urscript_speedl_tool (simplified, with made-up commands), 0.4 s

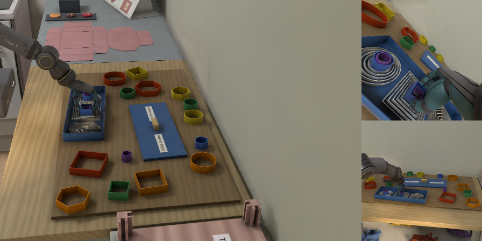R -295 760 1385, 1 100 -1, 100 -1 10, 34, tips 13 15 104, 17 62 105, 3 62 105. Base. Camera 1661, 2 50 87, 100 -3 0

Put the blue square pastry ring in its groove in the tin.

speedl(in_tool([0.000, -0.001, -0.010, 0.00, 0.00, 0.00]), a=5)
rq_move(193)
set_thumb([0.000, 0.000, 0.000])
set_index([0.000, 0.000, 0.000])
set_middle([0.000, 0.000, 0.000])
set_base([0.000, 0.000, 0.000])
